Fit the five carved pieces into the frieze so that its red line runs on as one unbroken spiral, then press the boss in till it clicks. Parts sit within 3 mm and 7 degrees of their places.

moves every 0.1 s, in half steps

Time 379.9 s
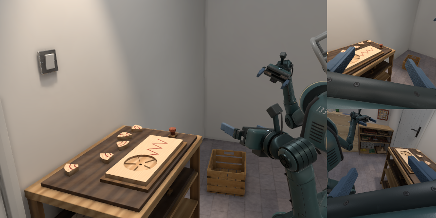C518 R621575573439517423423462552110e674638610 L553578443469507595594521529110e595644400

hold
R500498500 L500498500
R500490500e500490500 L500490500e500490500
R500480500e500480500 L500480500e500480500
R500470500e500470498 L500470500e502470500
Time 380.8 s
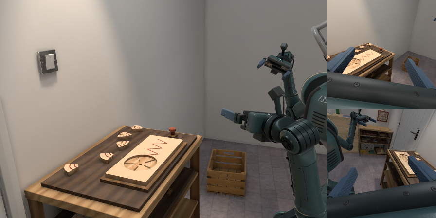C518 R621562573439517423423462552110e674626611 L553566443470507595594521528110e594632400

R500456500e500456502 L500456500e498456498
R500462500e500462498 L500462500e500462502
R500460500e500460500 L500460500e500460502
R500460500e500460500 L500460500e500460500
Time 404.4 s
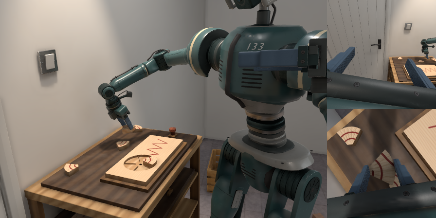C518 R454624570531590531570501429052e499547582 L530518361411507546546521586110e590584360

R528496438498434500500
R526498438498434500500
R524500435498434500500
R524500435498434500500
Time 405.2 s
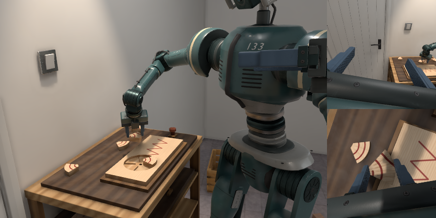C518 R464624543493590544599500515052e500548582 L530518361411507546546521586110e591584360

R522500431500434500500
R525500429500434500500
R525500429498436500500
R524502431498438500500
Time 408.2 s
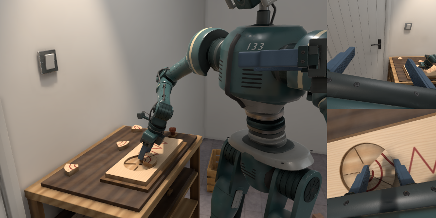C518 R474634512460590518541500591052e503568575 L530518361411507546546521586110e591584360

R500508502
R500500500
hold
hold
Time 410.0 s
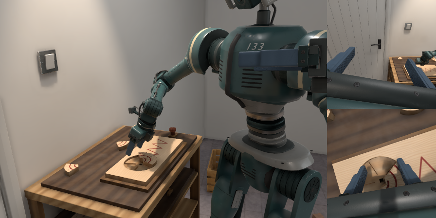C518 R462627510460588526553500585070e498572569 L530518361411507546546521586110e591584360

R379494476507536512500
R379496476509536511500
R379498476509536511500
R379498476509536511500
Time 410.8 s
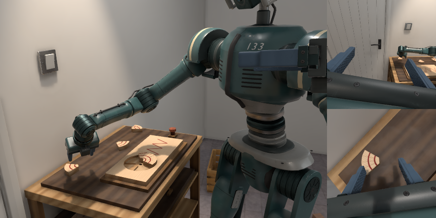C518 R412627502471577557589499546071e479579526 L530518361411507546546521586110e591584360

R443534508506514504500
R467538514502506504500
R483538517
R491530515500500502500
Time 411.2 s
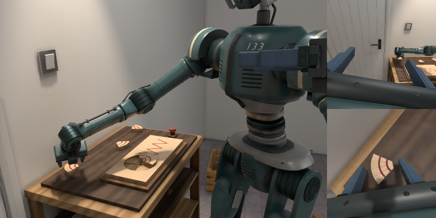C518 R404635504474575560592500540071e477577515 L530518361411507546546521586110e591584360

R495522510
R496516506
hold
hold
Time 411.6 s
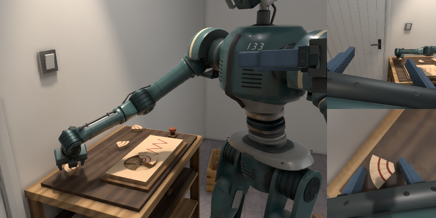C518 R403638506474575561592500540071e477577514 L530518361411507546546521586110e591584360

R500500500
hold
R500500500500500500491
R498502500
R498504502500500500466
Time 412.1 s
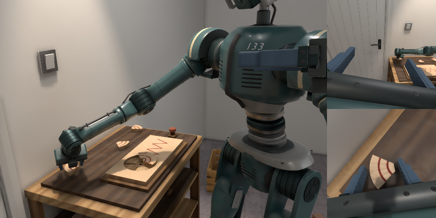C518 R403639506474575560592500540062e477577514 L530518361411507546546521586110e591584360

hold
hold
hold
R500500500
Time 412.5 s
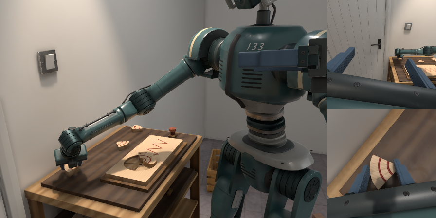C518 R403639506474575560592500540052e477577514 L530518361411507546546521586110e591584360

R500488500
R502472500
R512452499500494500500
R528440496500484500500
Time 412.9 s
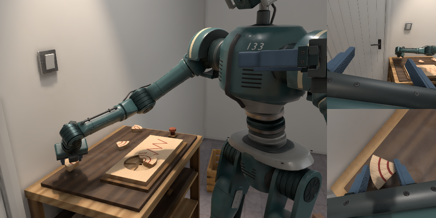C518 R405631505471575559590500543052e477577518 L530518361412507546546521586110e591584360

R548448495500472500500
R567464492500462500500
R579476489502456498500
R593486486502446498500
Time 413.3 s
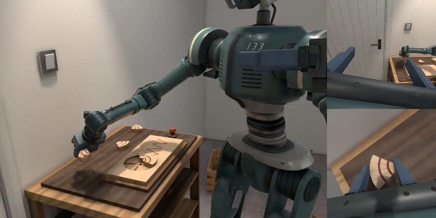C518 R417624504457575551577501564052e482580538 L530518361412507546546521586110e590584360

R609496483500438500500
R617502482500434500500
R618504480500434498500
R620504478500434498500
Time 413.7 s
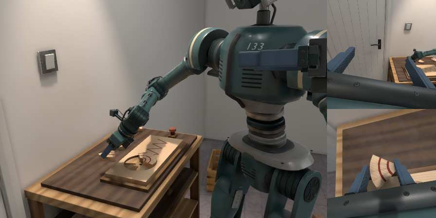C518 R443623499437575522533500594052e491576558 L530518361412507546546521586110e590584360

R616502477500436498500
R604504479500442498500
R589506482500452500500
R571506487498462500500
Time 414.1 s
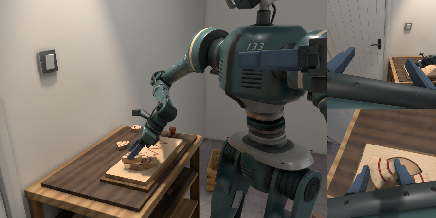C518 R465624495434575496493500600052e496569570 L530518361412507546546521586110e590584360

R555508490500470498500
R535512492500480500500
R520512495500488500500
R510508499
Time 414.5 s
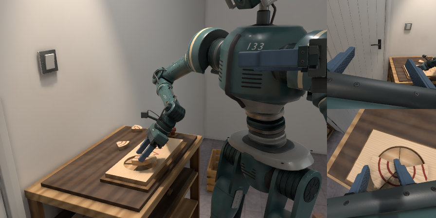C518 R472626493435575487480500598052e498567573 L530518361412507546546521586110e590584360

hold
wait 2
R498500500
R498504498
R498506498500502500500
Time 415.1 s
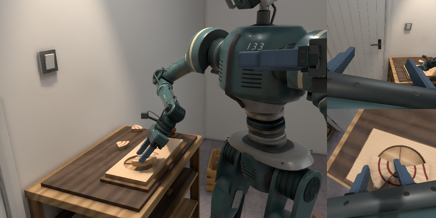C518 R472627493435575487480500598052e498567573 L530518361411507546546521586110e591584360

R498508498
R498510500
R500510500
R502510500
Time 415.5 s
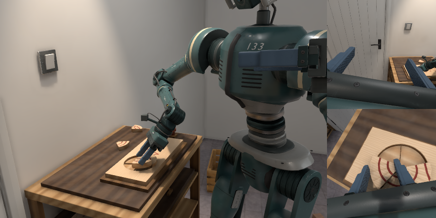C518 R471629493435575487481500598052e499569572 L530518361411507546546521586110e591584360

R500510500
R500510500
R500510500
R500510500
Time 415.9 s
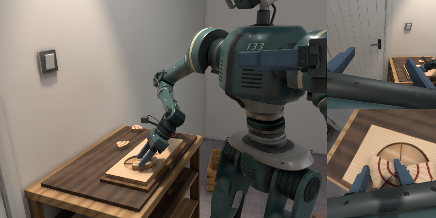C518 R471631493435575488481500598052e499570572 L530518361411507546546521586110e591584360

R500510500
R500510500
R500510500
R500510500
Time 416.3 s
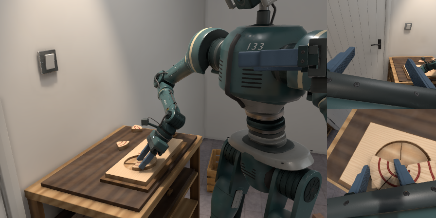C518 R471633493435575488481500598052e499571571 L530518361411507546546521586110e591584360

R500510498
R500508498
R500500500
hold
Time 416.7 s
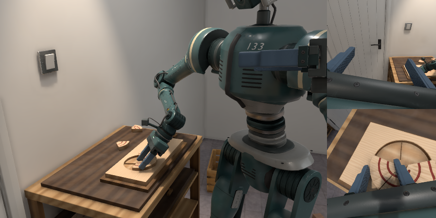C518 R471633493435575487481500598052e500571571 L530518361411507546546521586110e591584360

hold
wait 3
R500500498500500500510
R500500498500500500508
hold
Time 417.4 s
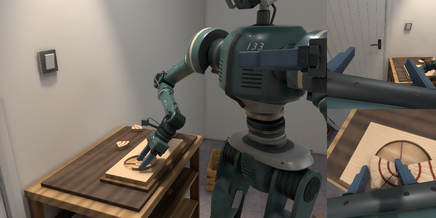C518 R471633493435575487481500598061e499571571 L530518361411507546546521586110e591584360

hold
R500496500
R500482502
R495472508500506500500
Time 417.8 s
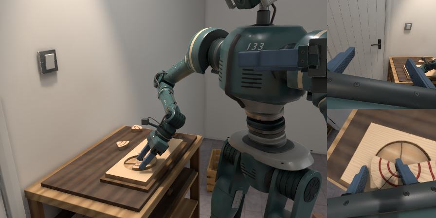C518 R471633493435575487481500598060e499570572 L530518361411507546546521586110e591584360

R488472523500522498500
R481476539500540494511
R475484552501552492500
R472492560501560492500
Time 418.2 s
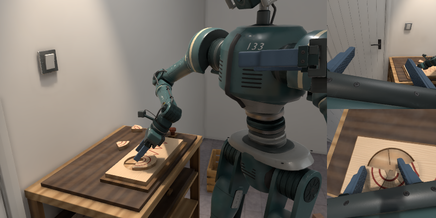C518 R468626501437577504507500600071e498569572 L530518361411507546546521586110e591584360

R472496564500564494500
R472498562498566494500
R474500560498566494500
R474502560496566494500
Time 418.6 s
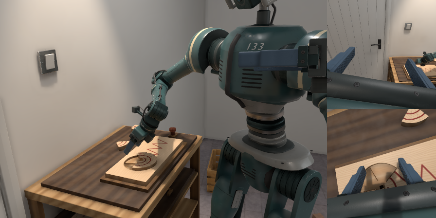C518 R462626514450581532554500584071e497570570 L530518361411507546546521586110e591584360

R474502560496566494500
R476502561496564494500
R476500559494566496500
R476500557494566498500
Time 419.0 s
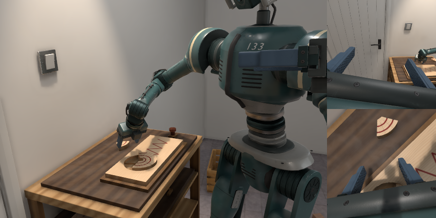C518 R457626526471583547584500554071e497569571 L530518361411507546546521586110e591584360

R476502555494566498500
R476502555494566498500
R476504555492564499500
R477506553492564499500e494482506
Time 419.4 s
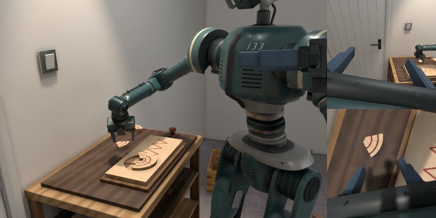C518 R452626538497586550600500506071e497568571 L530518361411507546546521586110e591584360

R479508551494562500500e492482503
R477510549494560502500
R481518545496552504500
R488526537496542502500
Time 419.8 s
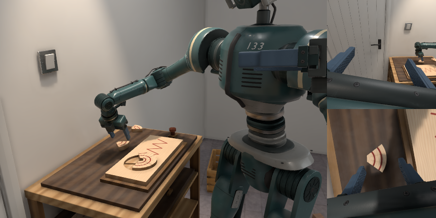C518 R447629550520589540590500456071e496567571 L530518361411507546546521586110e591584360

R494532528498526502500
R501534520500514502500
R503532512500506502500
R503526508
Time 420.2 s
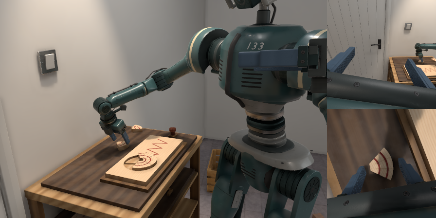C518 R447636555525590536583500444071e497569570 L530518361412507546546521586110e591584360

R504520506
R502514504
hold
hold
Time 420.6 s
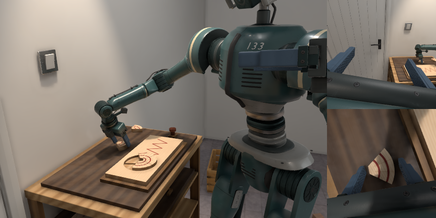C518 R447639556524590536583500444071e498570570 L530518361411507546546521586110e591584360

hold
R500498502500500500491
R500498504500500500466
hold
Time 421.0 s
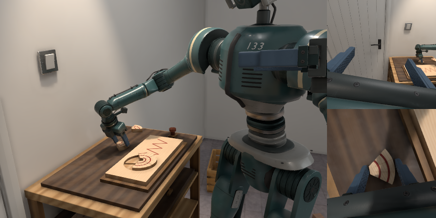C518 R447639556524590536583500444054e498569570 L530518361411507546546521586110e591584360

hold
hold
R500498500
R500484500500502500500
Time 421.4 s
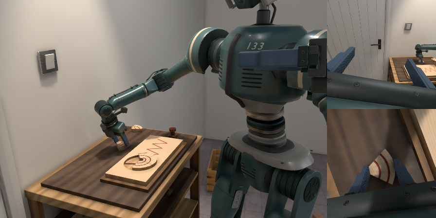C518 R447639556524590536583500444052e498569571 L530518361411507546546521586110e591584360

R502468498500504500500
R507458490500518498500
R511454481500536498500e492488501
R516460473500552500500e492494499
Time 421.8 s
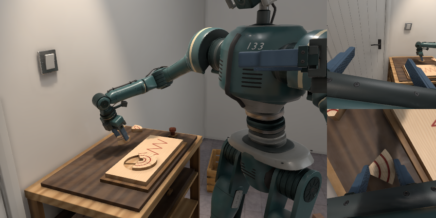C518 R449630554531590531571500429052e497567572 L530518361411507546546521586110e591584360

R518470469500562500500
R520480465500566498500
R518486465500566498500
R518490463500568500500
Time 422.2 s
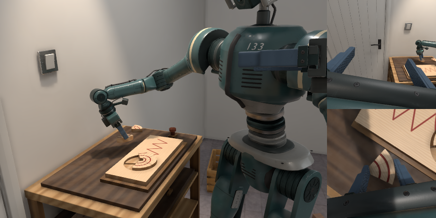C518 R452626547541590515535500406052e497569571 L530518361412507546546521586110e590584360

R516492463502568500500
R516496463500566500500
R517498461500568500500
R514498463500568500500
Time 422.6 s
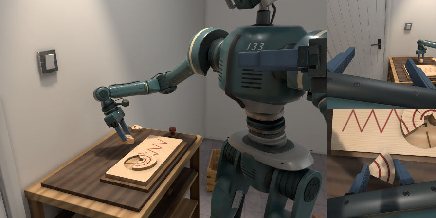C518 R456625538543590490478500402052e501573571 L530518361412507546546521586110e590584360

R512498463500568500500
R512498463500568500500
R512500463500568498500
R510500463500566498500
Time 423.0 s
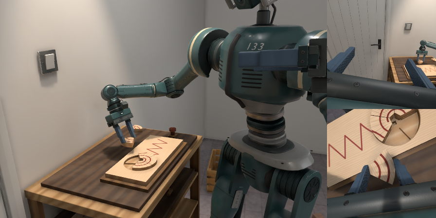C518 R459624530533590471433500425052e510578572 L530518361412507546546521586110e590584360

R508500464500566500500
R508500466500568500500
R508500466500568500500
R508500466500568500500
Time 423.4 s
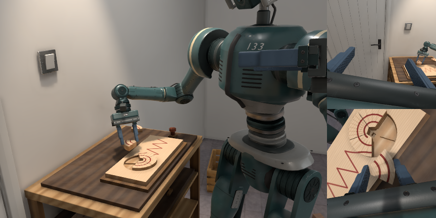C518 R461624522515590459406500467052e521585571 L530518361412507546546521586110e590584360

R508500466500568500500
R508500468500568500500e558540472
R506502470500568500500
R506502470500568498500
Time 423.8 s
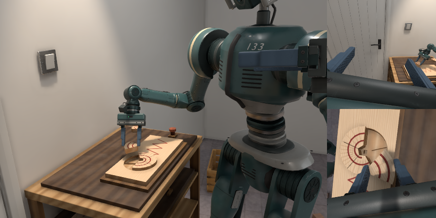C518 R462625516492590457402500518052e533593566 L530518361412507546546521586110e590584360

R508502472500564500500
R508504474500558500500
R505504478498550500500
R503504484498540500500
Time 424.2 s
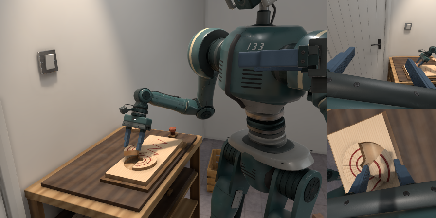C518 R464625510476590463417500555052e543600557 L530518361411507546546521586110e590584360

R505506488500532500500
R503508492500524500500
R502506494500514500500e514512471
R500504498500506500500
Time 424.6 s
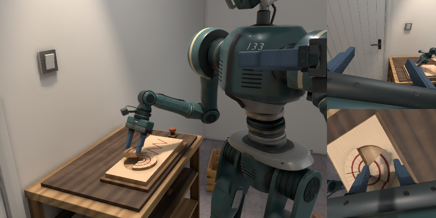C518 R464627509470590467426500567052e547603551 L530518361411507546546521586110e591584360

R500502500
hold
R500500500500500498500
hold
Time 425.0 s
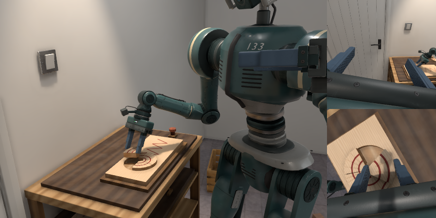C518 R464627509471590468426500568052e547603550 L530518361411507546546521586110e591584360

hold
hold
R500502500
R502506500
R502508500
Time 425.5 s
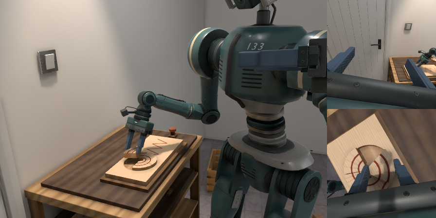C518 R464628509471590468426500568052e547603550 L530518361411507546546521586110e591584360

R500508500
R500510500
R500510500
R500510500
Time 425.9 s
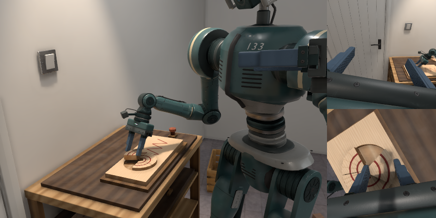C518 R464630509471590468426500568052e548603550 L530518361411507546546521586110e591584360

R500510500
R500510500
R500510500
R500510500
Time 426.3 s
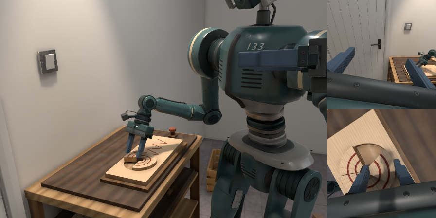C518 R464632509471590468426500568052e549603550 L530518361411507546546521586110e591584360

R500510500
R500510500
R500510500
R500510500
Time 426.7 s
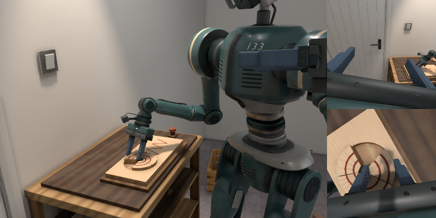C518 R464634509471590468426500568052e550603549 L530518361411507546546521586110e591584360

R500508500
R500508500
R500500500500500500500
hold
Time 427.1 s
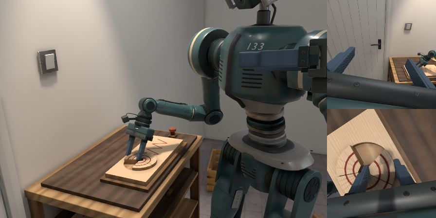C518 R464634509470590468426500568052e550603549 L530518361411507546546521586110e591584360

hold
hold
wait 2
R498500500500500500510
R500500500500500500508
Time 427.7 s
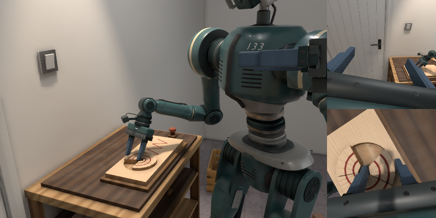C518 R464634509470590468426500568061e550603549 L530518361411507546546521586110e591584360

R500500500
hold
hold
R500486500500498500500
R500472504500494500500
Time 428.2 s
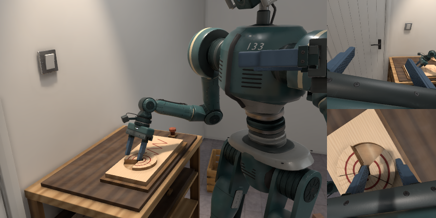C518 R464633509470590468426500567060e550603549 L530518361411507546546521586110e591584360

R501472512500480500500
R503480522500462500511
R506488532498448500500
R506490538498438500500
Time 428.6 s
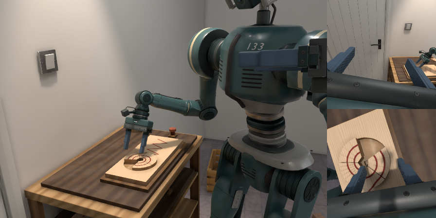C518 R465629512477590462414500551068e545599557 L530518361411507546546521586110e591584360

R507494543498434500500
R507496543498432500500
R507498545498432500500
R505500544498432500500
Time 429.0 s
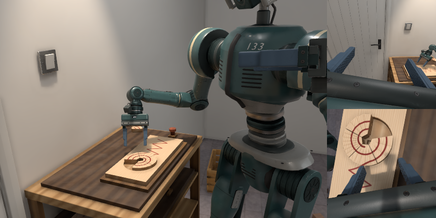C518 R466627521498589454400501505071e537591568 L530518361412507546546521586110e591584360

R505500546498432500500
R507500547498432500500e453450539
R507500549498432500500e451436545
R507502551500432500500e447424547
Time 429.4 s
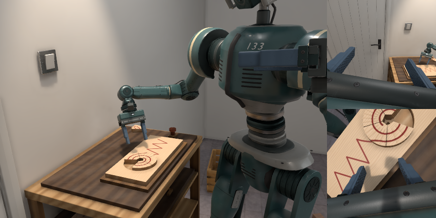C518 R467627533524588459414500449071e526581577 L530518361412507546546521586110e591584360

R505502550498432500500e450432535
R505500550498434498500e450430527
R505500552498432498500e453438517
R505500552500432500500e457444511
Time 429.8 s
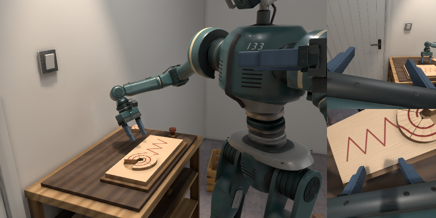C518 R468627544542588476449500414071e515566583 L530518361411507546546521586110e591584360

R503500552498432500500e461442510
R501500554498434498500e466452504
R498500556500432498500
R499502554500432500500
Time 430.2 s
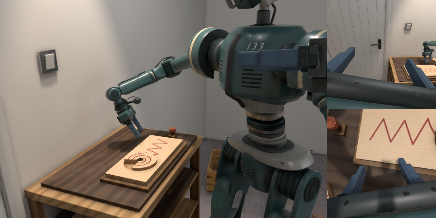C518 R469627556549587499498500400071e508556584 L530518361411507546546521586110e591584360

R499502552500434500500
R497500552500432498500
R495500554500432498500
R495500554500434500500
